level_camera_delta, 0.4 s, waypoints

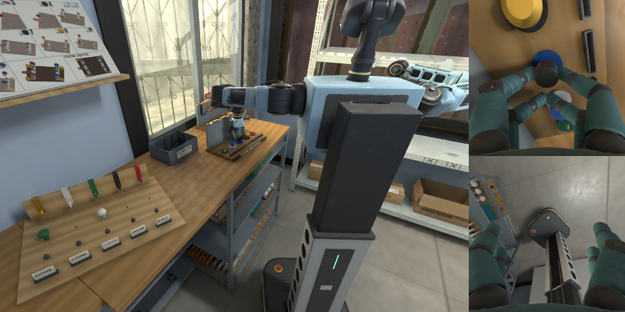R 701 405 1033, 0 100 0, 71 0 -71, 112, tips 19 -66 131, 19 66 131, -19 66 131, -19 -66 131. L 18 617 1223, 0 100 0, 56 0 -83, 21, tips 19 18 131, 19 -19 131, -19 -6 126, -19 6 127. Base. Camera 676, 0 52 86, 100 0 0

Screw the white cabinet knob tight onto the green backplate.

R500500500i500500500m500500500r500500500 L497500513500573500485t500484494i500528487m500511494r500489494 B500500500
